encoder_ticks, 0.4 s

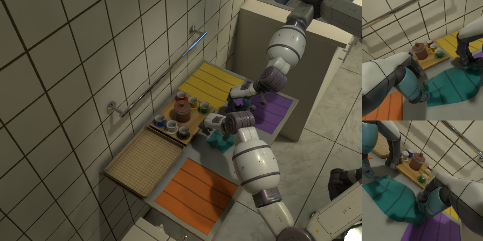R joints 113 39 -105 122 -140 80 -82, 655 -56 77, 0 -1 -100, 99 -10 0, 1, tips 23 50 151, 29 71 153, 6 72 153. L joints 67 43 -46 115 44 -74 43, 703 112 85, -5 -16 -99, -97 24 1, 54, tips 21 -21 153, 30 -96 155, 6 -96 154. Torso joints 445. Base. Camera 507 987 1278, 24 -58 -78, -94 -35 -2
3329,2492,849,3433,453,2956,1118,1,23,50,151,29,71,153,6,72,153,2814,2541,1521,3358,2544,1210,2539,54,21,-21,153,30,-96,155,6,-96,154,445,0,0,2048

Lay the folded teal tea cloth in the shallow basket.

3328,2493,850,3432,454,2955,1118,1,23,56,149,29,66,151,6,71,152,2814,2530,1512,3347,2531,1201,2542,53,21,-22,153,30,-95,155,6,-95,154,444,0,0,2048
